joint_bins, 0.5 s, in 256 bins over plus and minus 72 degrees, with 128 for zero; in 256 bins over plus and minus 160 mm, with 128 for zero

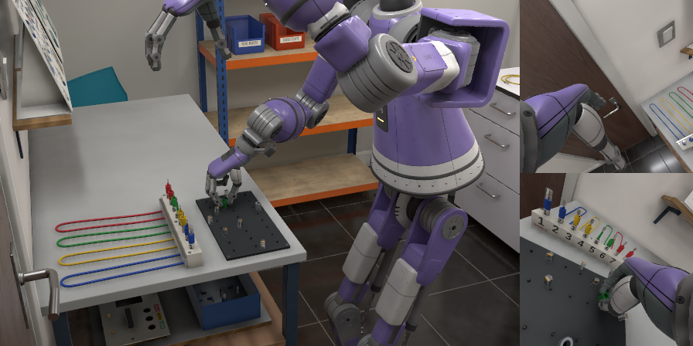R joints 19 30 -36 123 -3 -86 55, 385 -140 20, 0 0 -100, 98 -19 0, 7, tips 15 36 124, 24 60 125, 6 57 125, -10 40 66. L joints 110 37 -48 85 63 -108 35, 536 209 497, 0 0 -100, -100 0 0, 96, tips 15 12 123, 21 -106 124, 4 -106 125, -13 -107 122. Torso joints 516. Base. Camera 765 1156 773, -31 -84 -45, -94 35 -1

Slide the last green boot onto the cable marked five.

132 128 130 133 133 121 124 0 128 129 128 128 127 128 128 127 128 128 128 125 128 128 128 128 128 128 128 255 128 128 128 128 128 128 128 128 128 128 128 128 128 128 128 128
